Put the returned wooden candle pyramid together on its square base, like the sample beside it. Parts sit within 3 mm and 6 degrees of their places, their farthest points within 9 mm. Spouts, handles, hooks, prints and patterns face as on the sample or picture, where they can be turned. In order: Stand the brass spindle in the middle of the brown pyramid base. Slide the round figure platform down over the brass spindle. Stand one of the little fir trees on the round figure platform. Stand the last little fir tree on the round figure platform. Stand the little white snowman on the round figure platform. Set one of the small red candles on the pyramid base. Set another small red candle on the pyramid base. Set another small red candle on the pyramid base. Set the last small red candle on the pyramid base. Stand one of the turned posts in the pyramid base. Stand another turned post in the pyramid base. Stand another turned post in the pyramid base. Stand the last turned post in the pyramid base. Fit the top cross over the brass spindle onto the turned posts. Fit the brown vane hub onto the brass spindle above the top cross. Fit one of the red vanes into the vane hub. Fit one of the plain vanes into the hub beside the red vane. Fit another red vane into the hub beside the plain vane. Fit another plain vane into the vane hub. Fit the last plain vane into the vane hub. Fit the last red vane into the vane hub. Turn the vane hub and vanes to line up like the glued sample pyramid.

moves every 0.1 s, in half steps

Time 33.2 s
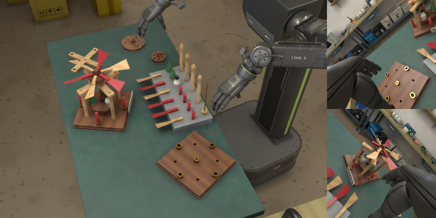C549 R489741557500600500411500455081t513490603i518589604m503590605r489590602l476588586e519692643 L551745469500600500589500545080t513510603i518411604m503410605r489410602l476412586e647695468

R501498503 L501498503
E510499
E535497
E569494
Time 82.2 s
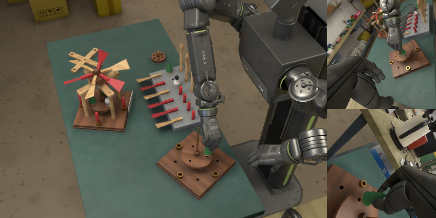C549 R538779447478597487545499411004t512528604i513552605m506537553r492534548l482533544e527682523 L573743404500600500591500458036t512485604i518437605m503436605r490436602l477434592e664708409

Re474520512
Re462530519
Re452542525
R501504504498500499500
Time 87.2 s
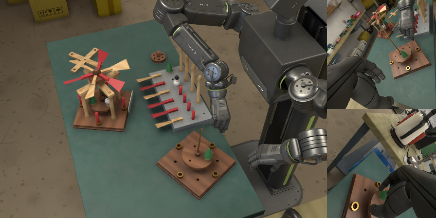C549 R546774468486599496531501405019t513517604i513561605m505536562r491534554l481534548e503707549 L573743404500600500591500458036t512485604i518437605m503436605r490436602l477434592e664708409

R436484617506522477500r500500501e502488658
R436484617506522477500l501500501e513498661
R435486619506522477500e528508660
R433486619506522477500
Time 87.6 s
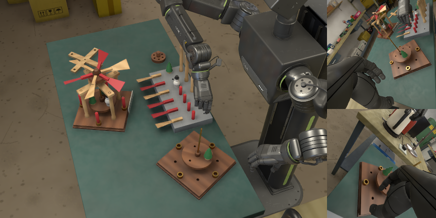C549 R536772485497600500520500402019t513517604i513561605m505536562r491534555l482533549e504707578 L573743404500600500591501458036t512485604i518437605m503436605r490436602l477434592e664708409

R433488619506522477500l500499501
R433490619504522478500
R433492621502522478500
R433494621500522477500
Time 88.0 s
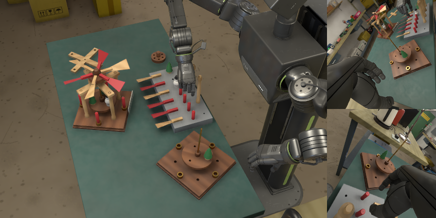C549 R524770508513599501506501400019t513517604i513561605m505536562r492534556l482533550e515714604 L573743404500600500591500458036t512485604i518437605m503436605r490436602l477434592e664708409

R433496621498522477500
R433498621498522477500
R433500621497522479500
R433500621497522479500
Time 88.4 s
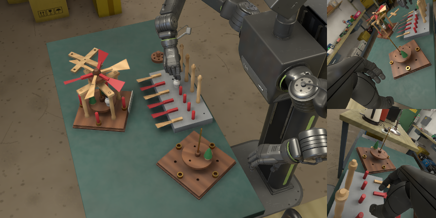C549 R513769529526596497492499400019t513517604i513561605m505536562r492534556l482533550e530723621 L573743404500600500591500458036t512485604i518437605m503436605r490436602l477434592e664708409

R432500623495522478500
R432502623495522478500
R432502623495522478500
R435506621498522477500
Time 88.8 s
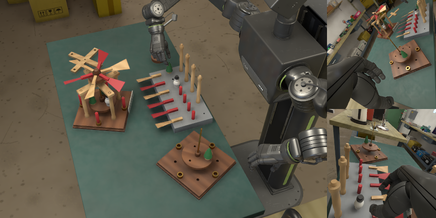C549 R503769547537593491481498402019t513517604i513561605m505536562r492534556l482533550e540728628 L573743404500600500591500458036t512485604i518437605m503436605r490436602l477434592e664708409

R445516614498522477500
R476546583498516483500
R508574548499510489500
R526580517
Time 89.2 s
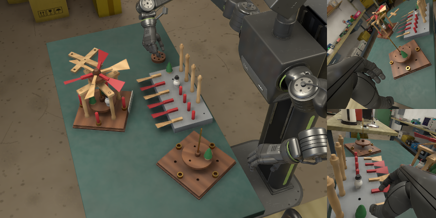C549 R496776565547587484469499405019t513517604i513561605m505536562r492534556l482533550e544730630 L573743405500600500591500458036t512485604i518437605m503436605r490436602l477434592e664708409

R531564502
R519538497
hold
R504504499
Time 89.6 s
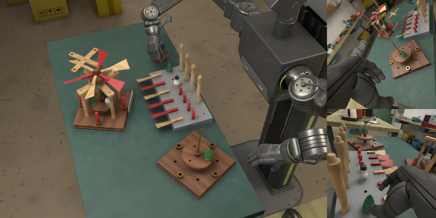C549 R500785565548586484469500405019t513517604i513561605m505536562r492534556l482533550e546730631 L573743405500600500591500458036t512485604i518437605m503436605r490436602l477434592e664708409

hold
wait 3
R500498500
R501498498
hold
